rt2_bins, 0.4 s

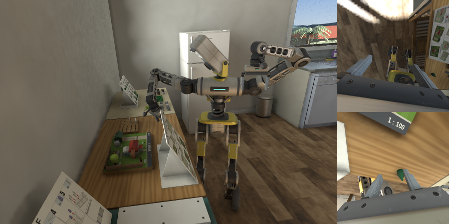R 121 -414 888, -28 20 -94, -58 -81 0, 57. L 289 181 1209, 0 0 -100, 0 -100 0, 110. Base. Camera 1429 -10 1540, -89 -23 -39, -23 97 -5

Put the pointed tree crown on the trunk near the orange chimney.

0 68 151 117 144 149 132 122 128 128 128 128 128 128 0 128 128 128
